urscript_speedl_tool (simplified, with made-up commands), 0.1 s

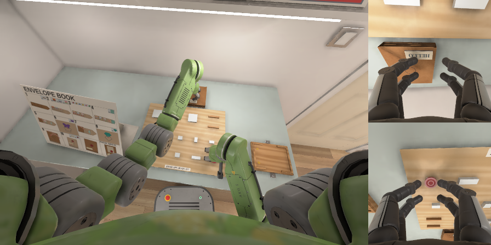R 145 651 191, 2 98 19, -99 -1 14, 32, tips 18 -24 147, 18 24 147, -18 24 147, -18 -24 146. L 25 634 543, -2 95 31, -99 -7 13, 48, tips 19 33 147, 18 -32 147, -18 -32 147, -18 32 147. Base. Head 0 60. Camera 690, 0 87 50, 100 0 0

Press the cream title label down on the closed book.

right: speedl(in_tool([0.000, 0.000, 0.000, 0.00, 0.00, 0.00]), a=5)
right: rq_move(190)
right: set_thumb([0.000, 0.000, 0.000])
right: set_index([0.000, 0.000, 0.000])
right: set_middle([0.000, 0.000, 0.000])
right: set_ring([0.000, 0.000, 0.000])
left: speedl(in_tool([0.018, 0.005, 0.041, 0.00, 0.00, 0.00]), a=5)
left: rq_move(157)
left: set_thumb([0.000, 0.000, 0.000])
left: set_index([0.000, 0.000, 0.000])
left: set_middle([0.000, 0.000, 0.000])
left: set_ring([0.000, 0.000, 0.000])
set_base([0.000, 0.000, 0.00])
set_head([0.00, 0.00])
